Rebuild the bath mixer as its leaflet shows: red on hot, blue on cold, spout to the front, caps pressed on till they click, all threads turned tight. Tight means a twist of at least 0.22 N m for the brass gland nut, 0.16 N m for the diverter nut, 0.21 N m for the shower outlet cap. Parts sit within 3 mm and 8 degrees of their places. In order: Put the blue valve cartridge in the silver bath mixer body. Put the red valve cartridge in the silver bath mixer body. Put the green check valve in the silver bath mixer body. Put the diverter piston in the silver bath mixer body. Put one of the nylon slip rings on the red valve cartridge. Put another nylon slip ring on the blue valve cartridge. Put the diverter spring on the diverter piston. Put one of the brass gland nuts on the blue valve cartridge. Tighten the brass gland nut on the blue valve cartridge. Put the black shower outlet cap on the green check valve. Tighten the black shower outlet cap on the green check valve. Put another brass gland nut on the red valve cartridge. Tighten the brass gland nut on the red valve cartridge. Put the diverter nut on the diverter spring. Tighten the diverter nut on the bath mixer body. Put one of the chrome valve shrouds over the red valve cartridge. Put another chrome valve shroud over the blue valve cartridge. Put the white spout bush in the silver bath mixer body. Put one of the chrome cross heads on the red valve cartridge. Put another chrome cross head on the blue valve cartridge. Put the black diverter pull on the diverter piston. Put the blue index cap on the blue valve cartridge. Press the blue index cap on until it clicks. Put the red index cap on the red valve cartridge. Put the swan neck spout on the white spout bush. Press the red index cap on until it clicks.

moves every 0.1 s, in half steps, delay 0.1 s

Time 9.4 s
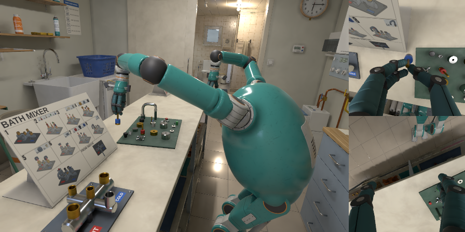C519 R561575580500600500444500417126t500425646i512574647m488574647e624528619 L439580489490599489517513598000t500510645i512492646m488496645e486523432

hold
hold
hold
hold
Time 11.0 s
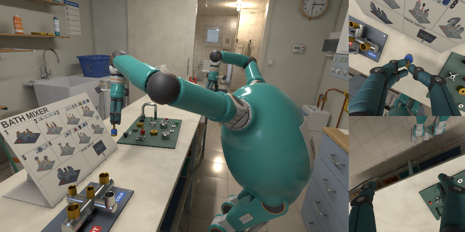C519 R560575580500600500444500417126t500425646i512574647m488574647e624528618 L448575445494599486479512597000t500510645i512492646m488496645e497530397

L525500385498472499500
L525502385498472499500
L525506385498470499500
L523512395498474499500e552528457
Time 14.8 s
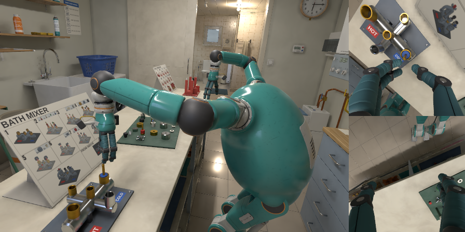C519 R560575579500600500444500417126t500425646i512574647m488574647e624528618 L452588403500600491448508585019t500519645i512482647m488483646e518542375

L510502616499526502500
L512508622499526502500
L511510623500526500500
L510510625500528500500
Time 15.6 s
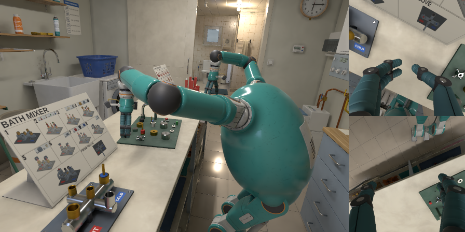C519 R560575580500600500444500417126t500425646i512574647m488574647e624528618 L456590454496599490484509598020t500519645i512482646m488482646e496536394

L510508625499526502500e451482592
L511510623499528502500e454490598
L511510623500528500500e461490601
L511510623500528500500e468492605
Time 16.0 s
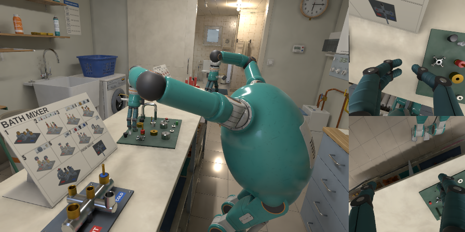C519 R560575580500600500444500417126t500425646i512574647m488574647e624528618 L459592481493599490504510599020t500519645i512482646m488482646e485532415

L511512623500528500500e475498610
L510516621500526500500e482504609
L510522612499524502500e490508602
L509524596501520503500
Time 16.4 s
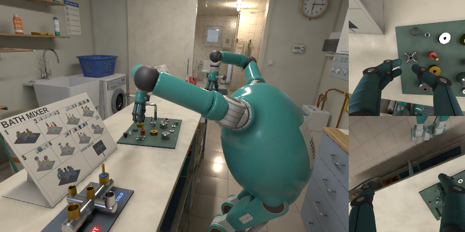C519 R560575580500600500444500417126t500425646i512574647m488574647e624528618 L461595507492599490524511596020t500519645i512482646m488482646e479531439

L506524565500514500500
L503516539502508501500
L502510519502504501500
hold
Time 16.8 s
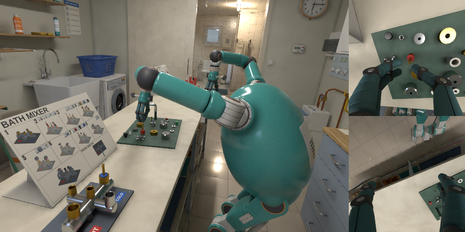C519 R560575580500600500444500417126t500425646i512574647m488574647e624528618 L463599523490599491534512593020t500519645i512482646m488482646e479534454

hold
hold
L503514495
L505528494
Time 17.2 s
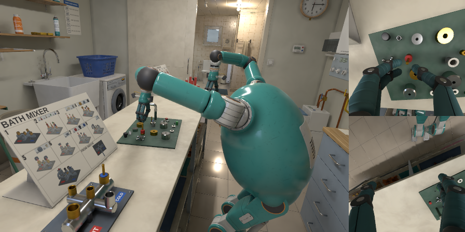C519 R560575580500600500444500417126t500425646i512574647m488574647e624528618 L463600523490599492535511593020t500519645i512482646m488482646e479534454

L505534494
L504530497
L501518498
L500506500
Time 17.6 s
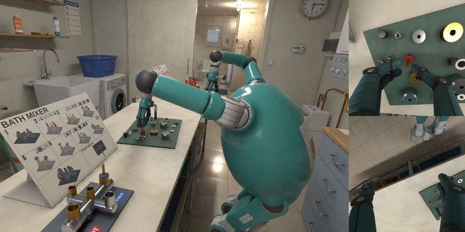C519 R560575580500600500444500417126t500425646i512574647m488574647e624528618 L464607522490599492535511593020t500519645i512482646m488482646e478537453

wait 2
Lt500495500i500505500m500504500
hold
Lt500495500m500504500
Lt500495500i500505500m500504500
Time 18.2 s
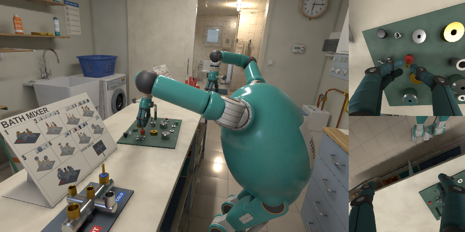C519 R560575580500600500444500417126t500425646i512574647m488574647e624528618 L464607522490599492535511593012t500515646i512486646m488485646e478537453

Lt500495500i500505500m500504500
Lt500495500i500505500m500504500
Lt500495500i500505500m500504500
Lt500500499i500501500m500504500
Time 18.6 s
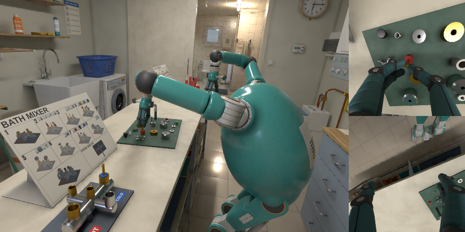C519 R560575580500600500444500417126t500425646i512574647m488574647e624528618 L464607522490599492535511593003t500510646i512490647m488489646e478537453

Lt500501499i500500499m500504500
Li500500499m500504500
Lt500497499i500503499m500500499
Lt500494498i500506498m500501498
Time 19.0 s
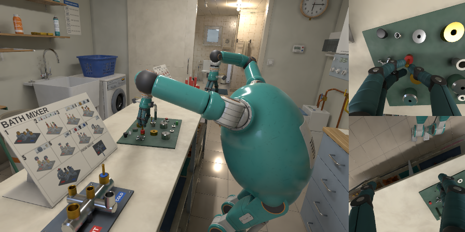C519 R560575580500600500444500417126t500425646i512574647m488574647e624528618 L464607522490599492535511593002t500511645i512490647m488494646e478537453

Lt500493498m500501499
Lt500495498
L500496500i500506498
L500488500
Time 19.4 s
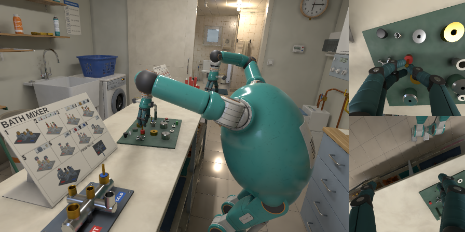C519 R560575580500600500444500417126t500425646i512574647m488574647e624528618 L464607522490599492535511593000t500508645i512491647m488495645e478537453

L500474500
L500460500
L500458500
L500466500
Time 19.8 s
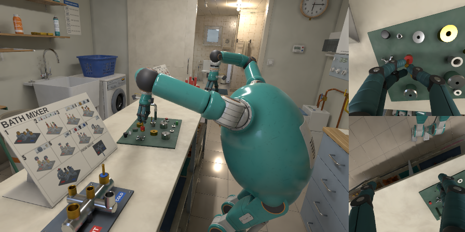C519 R560575580500600500444500417126t500425646i512574647m488574647e624528618 L464601522490599492535511593000t500508645i512491647m488495645e478535453

L500480500
L500492500
hold
hold
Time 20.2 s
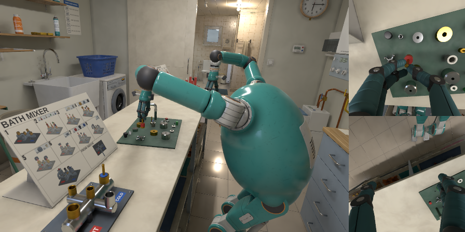C519 R560575580500600500444500417126t500425646i512574647m488574647e624528618 L464597522490599492535511593000t500508645i512491647m488495645e479533453

L499494488500496500500
L494486472500492500500
L485480444500484500500
L480478419500476500500e506482429
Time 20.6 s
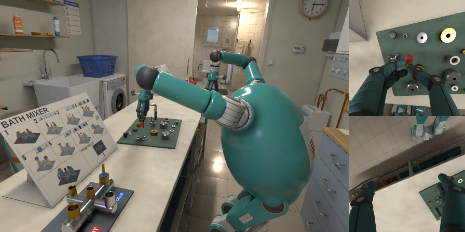C519 R560575580500600500444500417126t500425646i512574647m488574647e624528618 L463595518490599491531511594000t500508645i512491647m488495645e479532450

L472480399500470500500
L467482390498466499500
L464484387498464499500
L464484387498462499500
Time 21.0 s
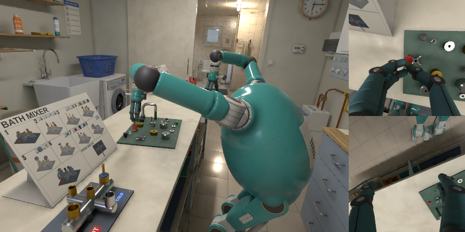C519 R560575580500600500444500417126t500425646i512574647m488574647e624528618 L456591496493599489508511599000t500508645i512491647m488495645e480530433

L463486386497462501500
L464486387497462501500e527500426
L465486385498462499500
L469486387500464500500
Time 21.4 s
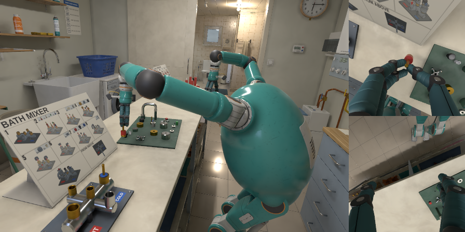C519 R560575580500600500444500417126t500425646i512574647m488574647e624528618 L448588472496599487480512597000t500508645i512491647m488495645e485531415

L472488384497462501500
L478486382497462501500
L484484383497464501500
L491484382497464501500
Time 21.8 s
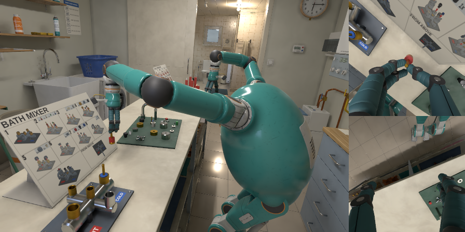C519 R560575580500600500444500417126t500425646i512574647m488574647e624528618 L443585446500599486454512588000t500508645i512491647m488495645e492534401

L498486381500462500500
L503486381500462500500
L505486382497462501500
L505486382497464501500
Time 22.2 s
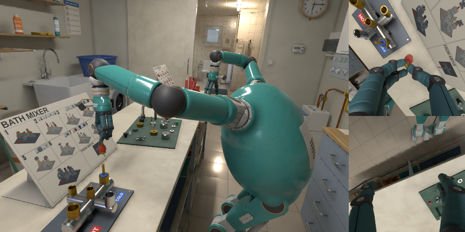C519 R560575580500600500444500417126t500425646i512574647m488574647e624528618 L442581421503599486431512572000t500508645i512491647m488495645e501537389

L505486380497464501500
L505488380497462501500
L503490381497462501500
L502496383497464501500e516512486
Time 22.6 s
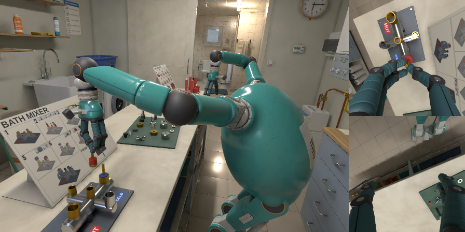C519 R560575580500600500444500417126t500425646i512574647m488574647e624528618 L443579395507599487414512549000t500508645i512491647m488495645e508539382

L500504391497468501500
L499512406499472502500t500497499i500507497
L498514432497480501500
L497514461497488501500
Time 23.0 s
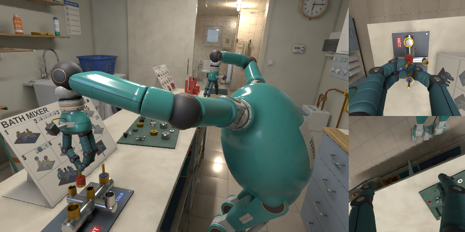C519 R560575579500600500444500417126t500425646i512574647m488574647e624528618 L443580373509599488405512528000t500508645i512491647m488495645e511541380

L497508483
hold
hold
hold
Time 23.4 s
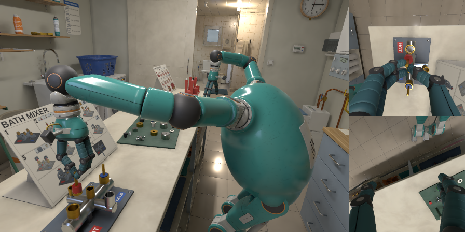C519 R560575580500600500444500417126t500425646i512574647m488574647e624528618 L443581369509599488404512525000t500508645i512491646m488495645e511541380

hold
L498504490502500501500
L496510480504500502500
L495520473504500502500
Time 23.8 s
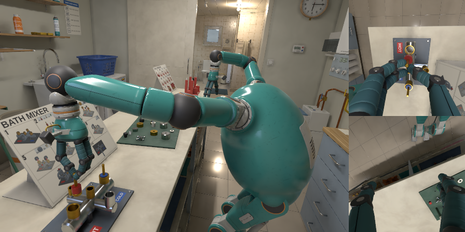C519 R560575580500600500444500417126t500425646i512574647m488574647e624528618 L443582368509599489404512525000t500508645i512491646m488495645e511541380

L494528472504500502500
L495528482504500502500
L498526495
L502524501
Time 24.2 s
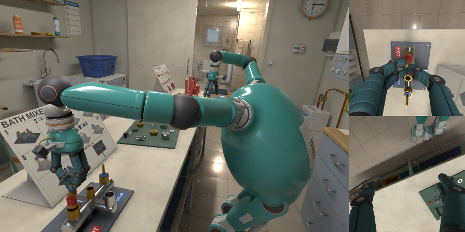C519 R560575580500600500444500417126t500425646i512574647m488574647e624528618 L442588363508599491404510525000t500508645i512491646m488495645e510541380

L502526501
L501526498
L500522500
L500512500
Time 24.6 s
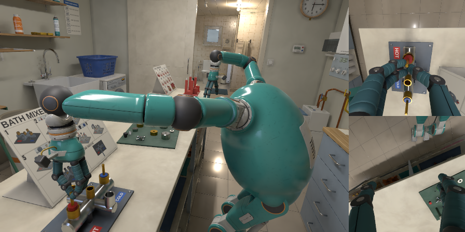C519 R560575580500600500444500417126t500425646i512574647m488574647e624528618 L442593363508599491404510526000t500508645i512491646m488495645e511542379

hold
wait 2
L500500500t500498499i500503499
Lt500499500i500501500
L500500500500502500500t500502500i500498500m500498500
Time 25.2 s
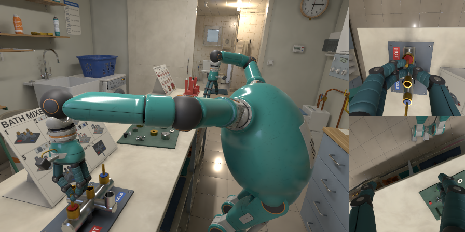C519 R560575580500600500444500417126t500425646i512574647m488574647e624528618 L442594363508599491404510526000t500508645i512491646m488495645e511542379

Lt500503500i500497500m500497500
Lt500504500i500496500m500495500
L500498500t500508500i500493500m500491501
L500486500t500516500i500485500m500483501
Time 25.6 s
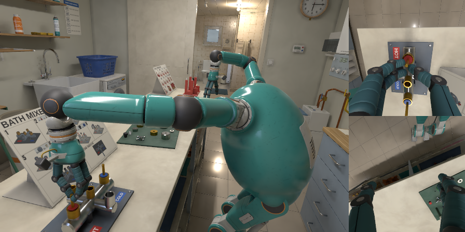C519 R560575580500600500444500417126t500425646i512574647m488574647e624528618 L442594363508599491404510526004t500511645i512488647m488492645e511542379

L500472504t500515500m500483501
L506464521500504500500i500490500
L515466543500510500500e515508487
L525478572501518498500e524512483
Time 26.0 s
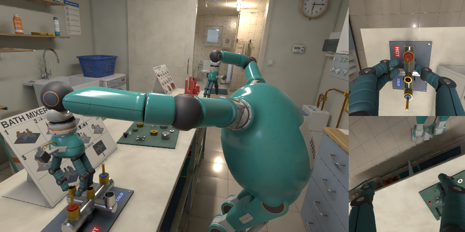C519 R560575580500600500444500417126t500425646i512574647m488574647e624528618 L442589365507599491404510527035t500527645i512474647m488475646e512541379

L532492598501526498500e522514482
L537502612499530497500m500499500
L538506617501532498500
L538508617502534496500
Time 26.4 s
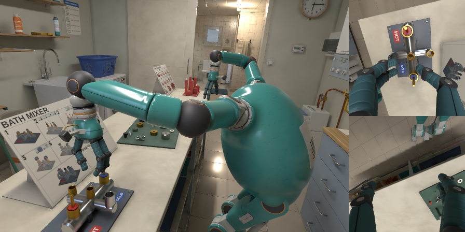C519 R560575580500600500444500417126t500425646i512574647m488574647e624528618 L449586384506599489411510544039t500528645i512472647m488473646e517544375

L538508617502534496500
L538508617502534496500
L538508617504532497500e478496514
L537508619504532497500e468496520
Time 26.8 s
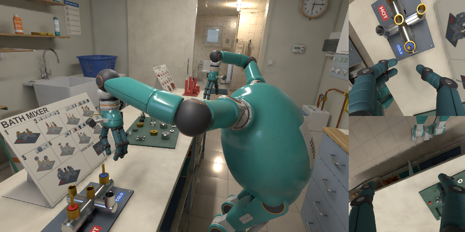C519 R560575580500600500444500417126t500425646i512574647m488574647e624528618 L457588409504599488424512564039t500528645i512472647m488472646e516543376

L537508619504534497500
L538508617502534496500
L538510617502534496500
L538508617504534497500
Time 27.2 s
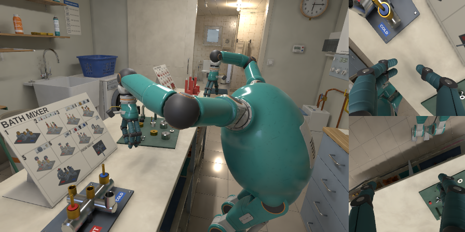C519 R560575580500600500444500417126t500425646i512574647m488574647e624528618 L465590434503599488443512581039t500528645i512472647m488472646e508540381

L538508617504532497500
L538506617504532497500
L538506617504532497500
L537508614503534499500e451468585
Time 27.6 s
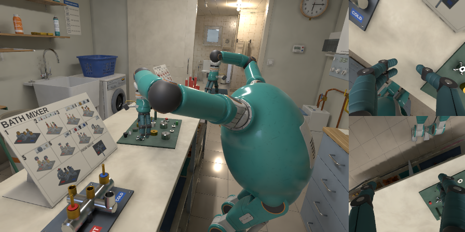C519 R560575580500600500444500417126t500425646i512574647m488574647e624528618 L474591459501599488465512593039t500528645i512472647m488472646e496534395

L537508614503534499500e455468596
L538506617504534497500e460472603
L538508617504532497500
L537508614503532499500
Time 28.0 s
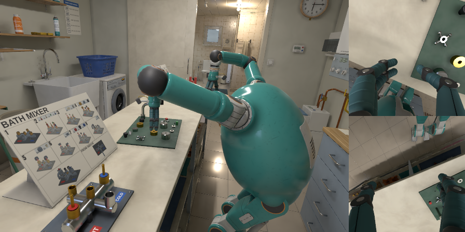C519 R560575580500600500444500417126t500425646i512574647m488574647e624528618 L482593484500599489489511599039t500528645i512472647m488472646e486528416

L537506614503532499500
L537506614505534498500e489492613
L537506614505534498500e496496612
L537508614504532497500e504500614
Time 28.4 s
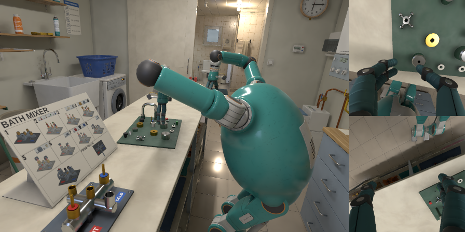C519 R560575580500600500444500417126t500425646i512574647m488574647e624528618 L491594509498600491514509599039t500528645i512472647m488472646e481526441

L537510614503532499500
L537512614504532500500
L539514615505534498500
L538524612505534498500
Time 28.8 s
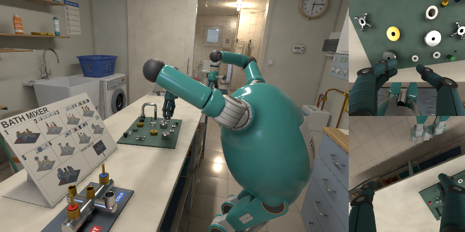C519 R560575580500600500444500417126t500425646i512574647m488574647e624528618 L499596534498600493537507592039t500528645i512472647m488472646e484527466

L536534609504532500500
L532540598504528500500
L526540584504524500500e537530574
L518532558503518499500
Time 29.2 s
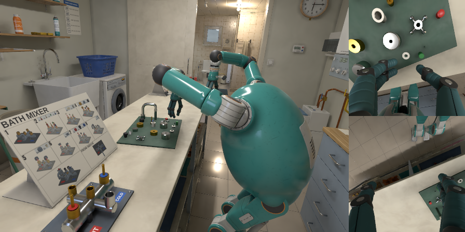C519 R560575580500600500444500417126t500425646i512574647m488574647e624528618 L507603557498600496558505581039t500528645i512472647m488472646e491535487

L510520534502510501500
L504512515502504501500
hold
hold
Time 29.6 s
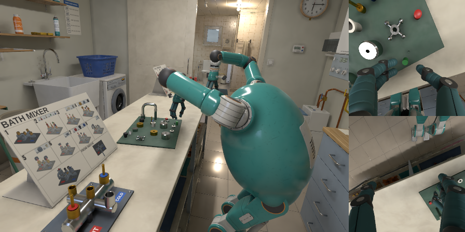C519 R560575580500600500444500417126t500425646i512574647m488574647e624528618 L510608566498600497565504576039t500528645i512472647m488472646e495539496

hold
L499506497t500495500i500505500m500505500
L500516496
L499528493t500495500i500505500
